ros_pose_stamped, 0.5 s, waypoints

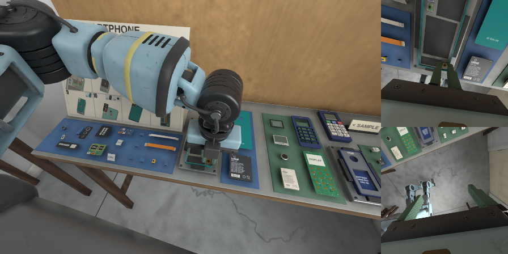R 286 -408 286, 0 0 -100, 0 -100 0, 110. L 431 31 36, 1 1 -100, 11 -99 0, 15. Base. Head 16 50. Camera 215 21 415, 62 18 -77, 28 -96 0
right_pose: {position: {x: 0.2862, y: -0.4083, z: 0.2858}, orientation: {x: 1.000, y: 0.000, z: 0.000, w: 0.000}}
right_gripper: {position: 0.1100}
left_pose: {position: {x: 0.4308, y: 0.0315, z: 0.0357}, orientation: {x: -0.998, y: -0.056, z: -0.003, w: 0.003}}
left_gripper: {position: 0.0145}
base: {forward: 0.0000, left: 0.0000, turn_left: 0.000}
head: {pan: 0.279, tilt: 0.872}

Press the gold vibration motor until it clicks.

left_pose: {position: {x: 0.4314, y: 0.0340, z: 0.0351}, orientation: {x: -0.998, y: -0.056, z: -0.004, w: 0.003}}
left_gripper: {position: 0.0030}
